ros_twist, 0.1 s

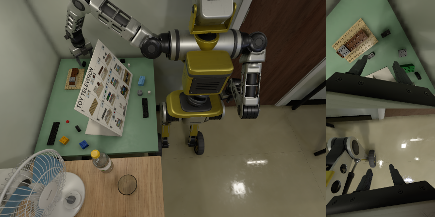R 89 -280 598, 0 0 -100, 18 -98 0, 48. L 257 606 853, -1 1 -100, 65 -76 -1, 72. Base. Camera -579 238 1677, 51 -7 -86, -7 -100 4

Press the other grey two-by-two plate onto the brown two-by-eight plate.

right_twist: {linear: {x: 0.000, y: 0.000, z: 0.000}, angular: {x: 0.00, y: 0.00, z: 0.00}}
right_gripper: {position: 0.048}
left_twist: {linear: {x: 0.144, y: -0.137, z: -0.025}, angular: {x: -0.03, y: 0.01, z: 1.00}}
left_gripper: {position: 0.071}
cmd_vel: {linear: {x: 0.000, y: 0.000}, angular: {z: 0.00}}
